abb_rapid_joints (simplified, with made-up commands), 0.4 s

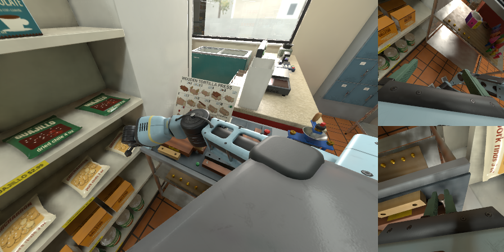R joints 92 3 -107 48 -118 76 -61, 632 -137 855, 30 -40 -87, 88 47 9, 16. L joints 13 74 -76 129 -45 -23 -88, 188 209 778, 47 -57 -67, -63 -75 20, 110. Torso joints 489. Base. Head -34 41. Camera 121 -47 1420, 62 -42 -66, -56 -83 0
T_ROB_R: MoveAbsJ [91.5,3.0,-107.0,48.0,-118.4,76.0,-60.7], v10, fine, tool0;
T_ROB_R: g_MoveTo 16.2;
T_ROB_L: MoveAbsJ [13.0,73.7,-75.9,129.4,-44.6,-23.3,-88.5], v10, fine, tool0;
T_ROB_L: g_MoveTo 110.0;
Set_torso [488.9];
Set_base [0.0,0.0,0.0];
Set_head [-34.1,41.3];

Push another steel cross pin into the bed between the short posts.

T_ROB_R: MoveAbsJ [91.4,5.1,-106.8,44.1,-117.8,72.9,-65.8], v150, fine, tool0;
T_ROB_R: g_MoveTo 0.3;
Set_base [0.0,-0.1,0.0];
Set_head [-34.2,41.3];
